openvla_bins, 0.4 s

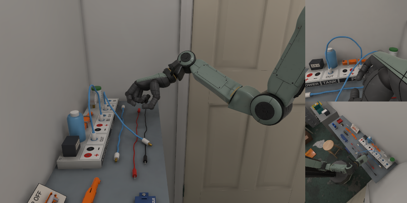R -54 26 927, -32 93 -21, -91 -23 34, 11, tips 22 35 129, 23 78 130, 8 52 90, -13 48 80. Base. Camera 467, 0 -93 -37

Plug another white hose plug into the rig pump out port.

133 142 117 132 87 111 25 128 128 128 128 128 128 128 128 128 128 128 128 128 128 128
